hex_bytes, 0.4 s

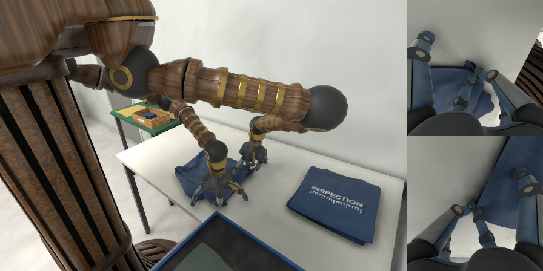R 185 669 853, -10 98 16, -51 -19 84, 0, tips 0 -12 183, 116 0 177, 1 2 180, -115 0 177. L 13 670 648, 0 99 12, 5 12 -99, 0, tips 0 11 182, 118 0 176, 0 -8 182, -115 0 177. Base. Camera 694, -4 47 88, 100 8 0

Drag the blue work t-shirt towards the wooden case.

80382977E800800800FFF8008008008008008008008008008008008007ED7D0775800800800FF58008008007DF80080D800800800800800800800800800
